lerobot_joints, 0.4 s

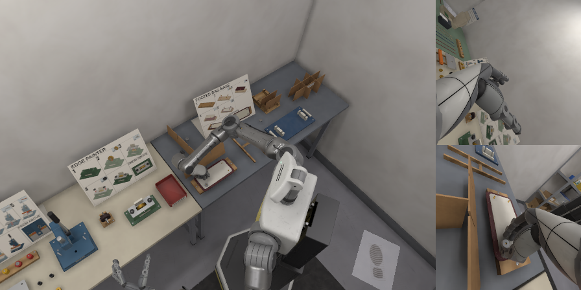R joints 63 37 -81 91 96 -101 -138, 531 -184 46, 0 1 -100, -90 -43 0, 25, tips 15 30 134, 26 70 135, 6 72 135, -11 43 71. L joints -21 56 29 134 64 -18 103, 508 451 488, 56 -81 17, -82 -57 2, 104, tips 9 10 133, 25 -112 135, 7 -113 135, -11 -113 131. Torso joints 807. Base. Camera 146 596 1735, 19 -51 -84, -91 -41 4
{"right_j1.pos": 63.3, "right_j2.pos": 36.7, "right_j3.pos": -81.0, "right_j4.pos": 90.8, "right_j5.pos": 95.8, "right_j6.pos": -101.0, "right_j7.pos": -138.1, "right_grip.pos": 24, "right_thumb_x.pos": 15.2, "right_thumb_y.pos": 29.9, "right_thumb_z.pos": 133.9, "right_index_x.pos": 25.8, "right_index_y.pos": 70.5, "right_index_z.pos": 135.0, "right_middle_x.pos": 6.3, "right_middle_y.pos": 71.6, "right_middle_z.pos": 134.9, "right_ring_x.pos": -10.7, "right_ring_y.pos": 43.3, "right_ring_z.pos": 71.0, "left_j1.pos": -20.6, "left_j2.pos": 56.0, "left_j3.pos": 29.2, "left_j4.pos": 134.3, "left_j5.pos": 64.2, "left_j6.pos": -17.7, "left_j7.pos": 102.7, "left_grip.pos": 100, "left_thumb_x.pos": 8.8, "left_thumb_y.pos": 9.9, "left_thumb_z.pos": 133.1, "left_index_x.pos": 24.9, "left_index_y.pos": -112.5, "left_index_z.pos": 134.8, "left_middle_x.pos": 6.5, "left_middle_y.pos": -112.5, "left_middle_z.pos": 135.3, "left_ring_x.pos": -11.4, "left_ring_y.pos": -113.1, "left_ring_z.pos": 131.3, "t1.pos": 807.3, "forward.pos": 0.0, "left.pos": 0.0, "turn_left.pos": 0.0}

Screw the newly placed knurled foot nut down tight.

{"right_j1.pos": 63.3, "right_j2.pos": 36.7, "right_j3.pos": -81.0, "right_j4.pos": 90.8, "right_j5.pos": 95.8, "right_j6.pos": -101.1, "right_j7.pos": -138.0, "right_grip.pos": 17, "right_thumb_x.pos": 16.2, "right_thumb_y.pos": 33.9, "right_thumb_z.pos": 133.9, "right_index_x.pos": 25.8, "right_index_y.pos": 66.5, "right_index_z.pos": 135.0, "right_middle_x.pos": 6.3, "right_middle_y.pos": 68.1, "right_middle_z.pos": 134.9, "right_ring_x.pos": -10.4, "right_ring_y.pos": 43.6, "right_ring_z.pos": 70.5, "left_j1.pos": -20.6, "left_j2.pos": 56.0, "left_j3.pos": 29.2, "left_j4.pos": 134.2, "left_j5.pos": 64.2, "left_j6.pos": -17.6, "left_j7.pos": 102.7, "left_grip.pos": 100, "left_thumb_x.pos": 8.8, "left_thumb_y.pos": 9.9, "left_thumb_z.pos": 133.1, "left_index_x.pos": 24.9, "left_index_y.pos": -112.5, "left_index_z.pos": 134.8, "left_middle_x.pos": 6.5, "left_middle_y.pos": -112.5, "left_middle_z.pos": 135.3, "left_ring_x.pos": -11.4, "left_ring_y.pos": -113.1, "left_ring_z.pos": 131.3, "t1.pos": 807.3, "forward.pos": 0.0, "left.pos": -0.1, "turn_left.pos": 0.0}
